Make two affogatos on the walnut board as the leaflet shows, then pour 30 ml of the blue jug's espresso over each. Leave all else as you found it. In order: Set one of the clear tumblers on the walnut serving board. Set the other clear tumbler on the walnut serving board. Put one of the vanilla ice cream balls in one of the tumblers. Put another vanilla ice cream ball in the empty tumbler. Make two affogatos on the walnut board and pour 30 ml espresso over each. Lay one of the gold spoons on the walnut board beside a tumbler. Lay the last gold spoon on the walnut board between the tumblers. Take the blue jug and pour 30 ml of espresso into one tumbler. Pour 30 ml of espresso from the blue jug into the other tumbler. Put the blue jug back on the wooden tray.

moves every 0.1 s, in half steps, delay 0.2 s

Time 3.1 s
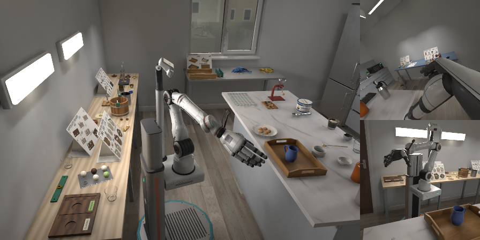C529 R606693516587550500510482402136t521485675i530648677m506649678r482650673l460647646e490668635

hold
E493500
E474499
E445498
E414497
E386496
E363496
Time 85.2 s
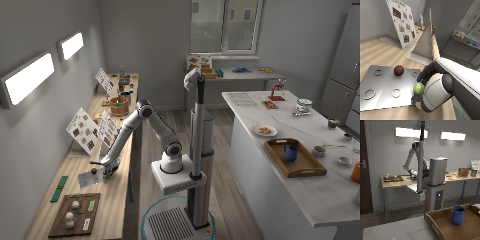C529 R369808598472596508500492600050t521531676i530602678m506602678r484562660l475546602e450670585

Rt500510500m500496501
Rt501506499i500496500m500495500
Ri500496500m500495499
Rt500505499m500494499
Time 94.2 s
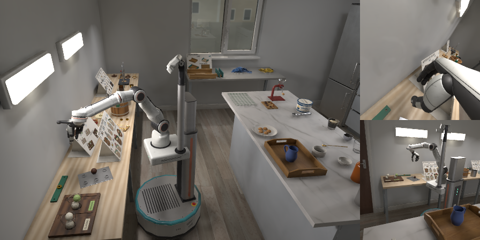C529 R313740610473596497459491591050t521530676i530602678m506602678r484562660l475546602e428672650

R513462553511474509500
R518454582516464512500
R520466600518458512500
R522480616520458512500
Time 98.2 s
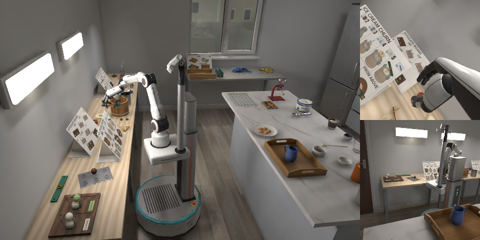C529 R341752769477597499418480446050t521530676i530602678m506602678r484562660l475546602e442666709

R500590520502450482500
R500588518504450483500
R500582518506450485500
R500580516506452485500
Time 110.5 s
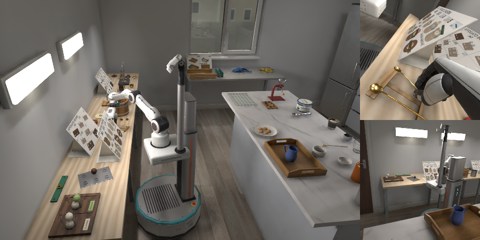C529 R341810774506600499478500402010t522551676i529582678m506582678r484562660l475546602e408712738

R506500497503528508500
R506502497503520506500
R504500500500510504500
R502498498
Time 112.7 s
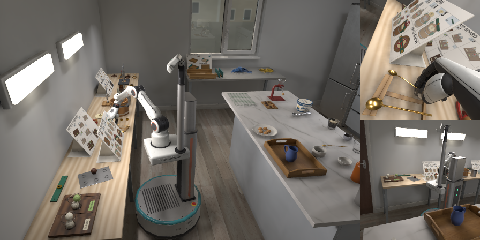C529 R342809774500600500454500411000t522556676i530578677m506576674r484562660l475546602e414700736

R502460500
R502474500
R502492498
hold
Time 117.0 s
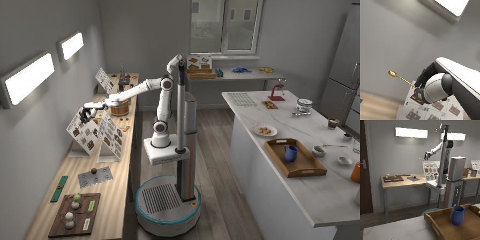C529 R321731658452586482412453510000t521556676i530577677m506576674r484562660l475546602e479660681

hold
R500498500
hold
R500498498
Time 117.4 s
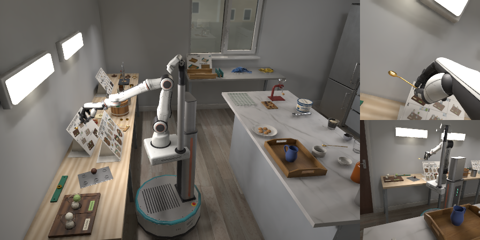C529 R321731657452586481412453510000t521556676i530577677m506576674r484562660l475546602e478660681

R497502476498504498500
R497506446494510497500
R501508411485516494500
R506506384476522489500
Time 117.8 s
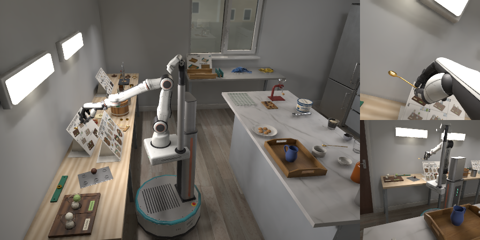C529 R321731655452586480412454512000t521556676i530577677m506576674r484562660l475546602e478659681

R512510370472526483500
R520512369472526481500
R529514372471526479500
R533516375473528477500
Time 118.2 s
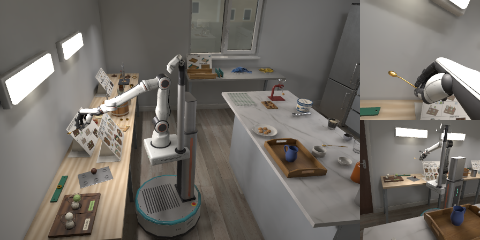C529 R322733632456586474412465532000t521556676i530577677m506576674r484562660l475546602e470659682

R538522379477530475500
R542526380478532470500t502506498
R542532382480532468500
R530524418487522475500
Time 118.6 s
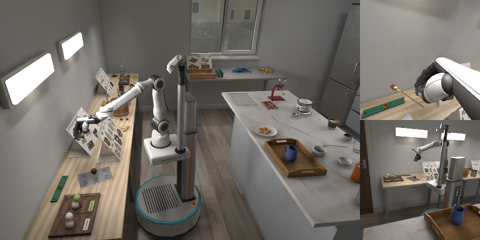C529 R329737604463586466418487556000t521561674i530576676m506573673r484562660l475546602e458659674

R512512468
hold
hold
R502498500500500500500
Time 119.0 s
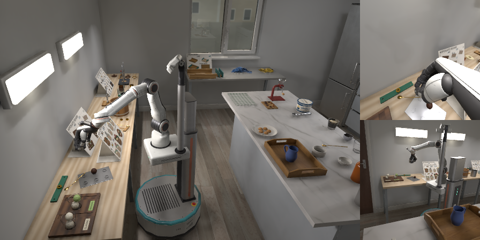C529 R336742585471588464429505570000t521560675i530576676m506573673r484562660l475546602e449661663

hold
R498514504504498502500
R490540517512494503500
R485570524522490501500
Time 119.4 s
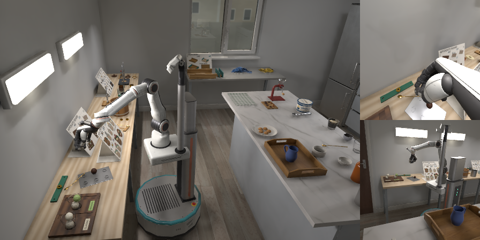C529 R336742585471589463429506570000t521560675i530576676m506573673r484562660l475546602e449661663

R479592529529486503500
R478604533533484504500
R478606535533484504500
R480608533533484504500
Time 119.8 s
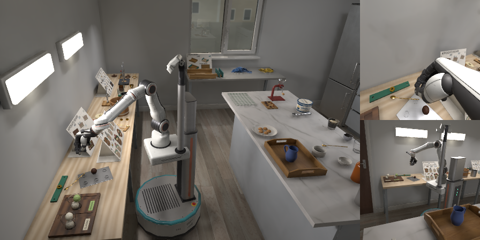C529 R333756590473593475424495565000t521560675i530576676m506573673r484562660l475546602e445663659

R482606530531484504500
R483598526529486505500
R489584522523488505500
R494568515515492504500
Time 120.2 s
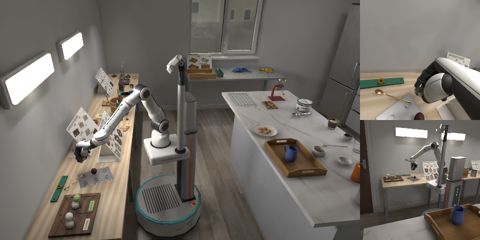C529 R328780598473596495417479551000t521560675i530576676m506573673r484562660l475546602e435668650

R499550508508496503500
R500532502
hold
R500500502500500500500
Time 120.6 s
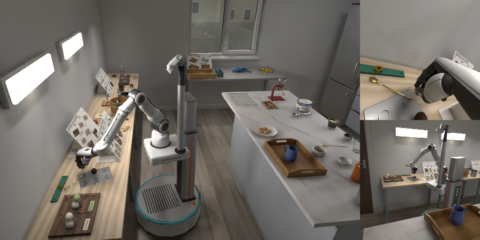C529 R326796601471595506414471543000t521560675i530576676m506573673r484562660l475546602e428675643

hold
hold
hold
hold
R501496506
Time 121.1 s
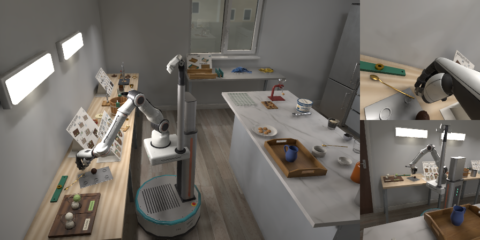C529 R326798601471595507414471542000t521560675i530576676m506573673r484562660l475546602e428675642

hold
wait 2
Rt504506498i500502500m500499500
Rt530518494i503533505m500512506r499507504l500500501
Rt556535480i505576496m499558512r496537515l495508519
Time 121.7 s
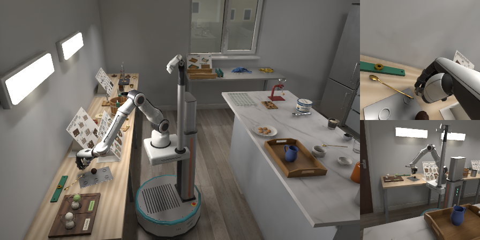C529 R326798602471595506414471542000t521560675i530576676m506573673r484562660l475546602e428675642

Rt560551461i506608469m499608497r493587511l481548546
Rt533558447i504585461m500614472r492622480l472600533
Rt498554448i502541472r496593468l474609497
Rt490531470i501511489r499543474l486573473
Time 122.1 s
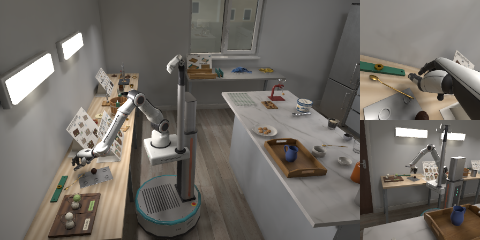C529 R326798602471595506414471542030t580595655i535656672m505637686r480607677l470560629e428675642

Rt495511489i499502498m500510491r500513488l498519489
Rt501490508i492474522m499479514r500497502l499500500
Rt494470518i487428539m499413524r503441526l502476515
Rt478451518i488390531m502365484r508377504l513420511
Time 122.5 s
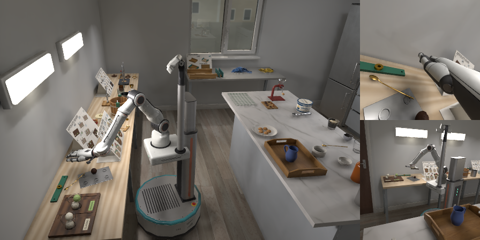C529 R326798602471595506414471542037t583646605i537698643m506710653r475699645l444669627e428675642

Rt460440503i496404509m504389434r509376450l522396472
Rt461451492i499446495m497448434r506431428l519424441
Rt474469491i500495499m499486464r503482451l512476451
Rt489487496i500502501m500499496l504497482
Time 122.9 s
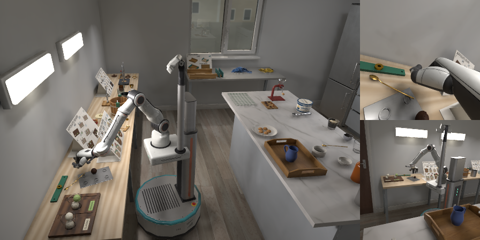C529 R326798602471595506414471542000t559597625i525579680m508577644r483574645l455580637e428675642

Rt496497497i500499500m501499497r500499494l501500493
R502508502502500500500t498498499i500496499m501499497
R502528498506498497500t496498497i500496499
R503540494509498495500t498498498i500496499
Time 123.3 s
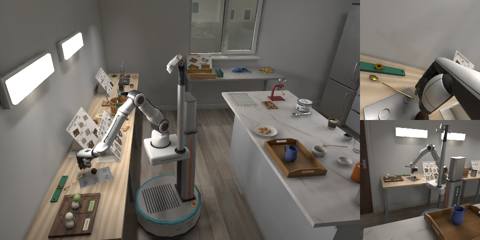C529 R326798602471595507414471542000t533565617i524574679m508563609r486557596l468554588e428675642

R501536494t498499498i500497499
R502528498504500500500
R502524502
R502516502
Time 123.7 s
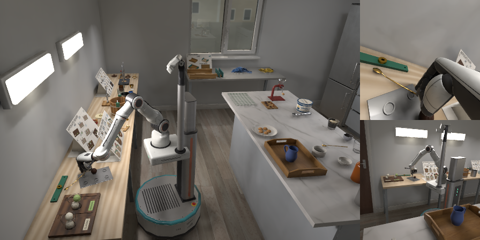C529 R326805601473596511413471540000t530563614i525568677m508562606r486557594l469555584e424680638

hold
R502500502
hold
hold
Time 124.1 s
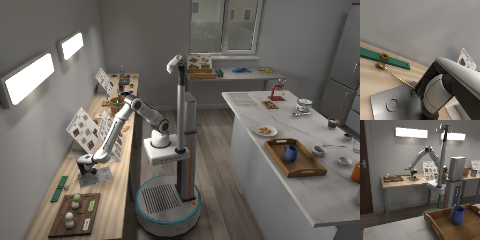C529 R326809601473596512413470540000t530563614i525567677m508562606r486557594l469555584e423682636

hold
Ri499501500
hold
Ri499502501
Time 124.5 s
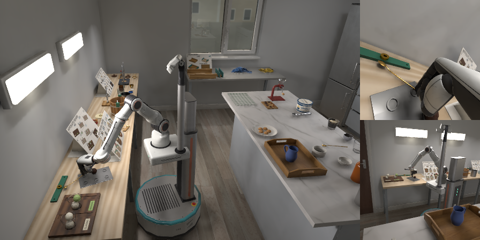C529 R326809600473596512413470540000t530563614i525567677m508562606r486557594l469555584e423682636

Ri499504501
hold
Ri499500500
Ri500501500
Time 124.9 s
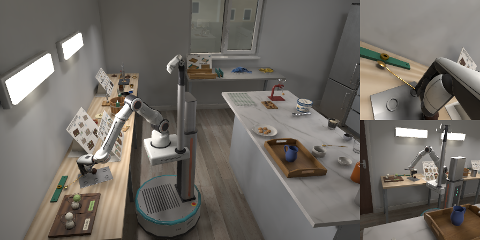C529 R326809600473596512413470540000t530563614i524568677m508562606r486557594l469555584e423682636

Ri500499500
Ri500501500
Ri499502501
Ri500499500
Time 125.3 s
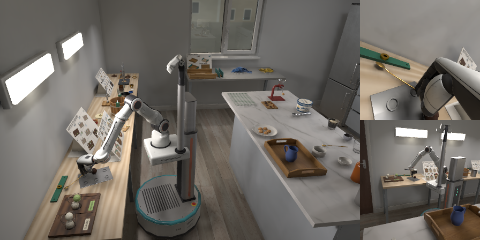C529 R326809600473596512413470540000t530563614i524569677m508562606r486557594l469555584e423682636

hold
hold
hold
R500500502500500496500i500499500
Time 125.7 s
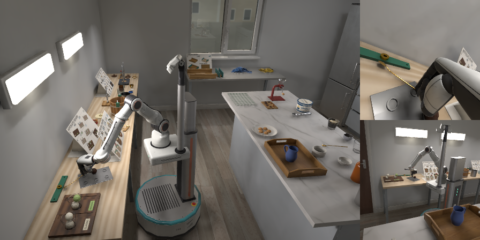C529 R326809600473596512413470540000t530563614i524569677m508562606r486557594l469555584e423682636

R500500502497500494500
R500498504495500491500
R502498504492500487500
R500500502492500483500
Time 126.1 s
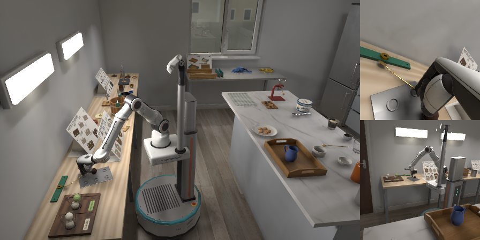C529 R326809600475596511413473540000t530563614i524567677m508562606r486557594l469555584e423681636

R500500504492500481500i499502501
R500500504489500479500
R500500504489500479500i499502501
R502502502489500479500
